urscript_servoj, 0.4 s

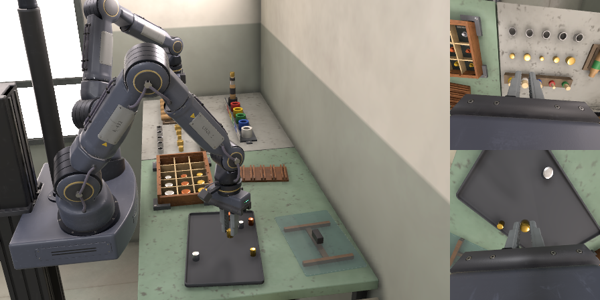R joints -6 35 -7 111 -27 37 -23, 430 -201 73, 0 1 -100, -71 71 0, 18. L joints 43 11 0 97 -17 58 -36, 323 517 186, 0 0 -100, 0 100 0, 14. Torso joints 577. Base. Camera 291 -1314 840, 11 90 -43, 99 -13 -3
servoj([-0.1128, 0.6114, -0.1239, 1.9408, -0.4644, 0.6439, -0.3955]) # right
rq_move(213) # right
servoj([0.7578, 0.1979, -0.0067, 1.6980, -0.2951, 1.0165, -0.6357]) # left
rq_move(222) # left
set_torso([0.577])
set_base([0.000, 0.000, 0.0000])

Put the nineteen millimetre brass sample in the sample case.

servoj([-0.3505, 0.6592, -0.0918, 1.9227, -0.4337, 0.7024, -0.1594]) # right
rq_move(255) # right
set_base([0.000, 0.000, -0.0001])
